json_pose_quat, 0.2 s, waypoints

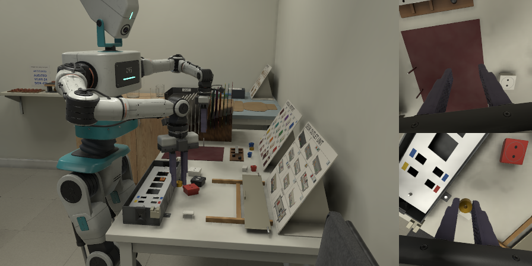R 447 -244 106, 1 0 -100, 76 65 1, 24. L 375 326 149, 0 0 -100, 18 -98 0, 50. Base. Camera 822 -1288 579, -27 93 -26, 96 28 1
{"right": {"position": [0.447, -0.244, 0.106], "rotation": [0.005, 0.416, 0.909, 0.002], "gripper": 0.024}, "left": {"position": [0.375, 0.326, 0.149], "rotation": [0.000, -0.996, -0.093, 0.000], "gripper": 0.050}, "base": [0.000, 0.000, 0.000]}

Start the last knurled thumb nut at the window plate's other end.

{"right": {"position": [0.414, -0.279, 0.110], "rotation": [0.000, 0.372, 0.928, 0.000], "gripper": 0.000}, "left": {"position": [0.375, 0.326, 0.150]}}
